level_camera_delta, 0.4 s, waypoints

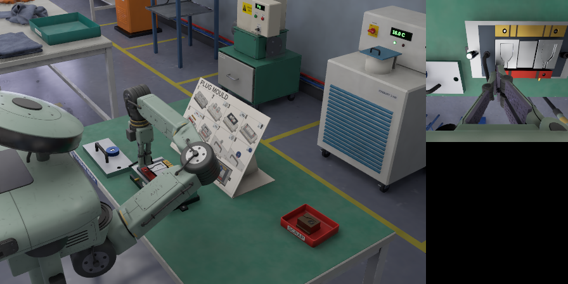R -237 885 1391, 1 100 1, 56 0 -83, 0. Base. Camera 984, 0 50 86, 100 0 0

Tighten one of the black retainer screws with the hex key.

R486499583499500500500 B500500500
